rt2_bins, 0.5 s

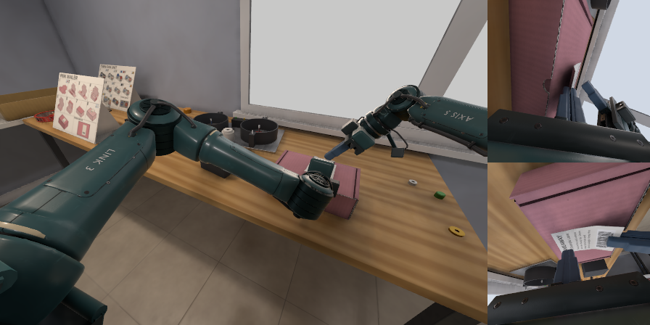R 640 -46 914, 9 56 -82, -99 17 0, 0. L 558 -25 894, 91 -15 -38, 37 -7 92, 0. Base. Head 21 33. Camera 113 32 1196, 78 30 -55, 35 -94 0

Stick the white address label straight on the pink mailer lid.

0 128 131 111 128 128 128 255 128 128 129 128 128 128 234 128 128 128 128 128
